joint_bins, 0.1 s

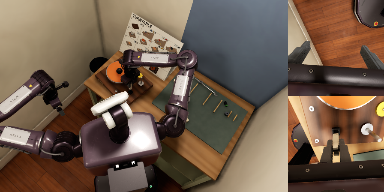R joints 112 30 -115 104 -73 15 130, 468 -119 145, -1 -1 -100, 52 -85 0, 13. L joints 135 68 -129 125 -84 14 72, 384 302 188, 0 0 -100, -94 -34 0, 110. Torso joints 755. Base. Camera -205 13 1293, 45 -15 -88, -22 -97 6

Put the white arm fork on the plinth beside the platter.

130 120 119 126 133 130 132 15 128 128 128 128 128 128 128 255 128 128 128 128
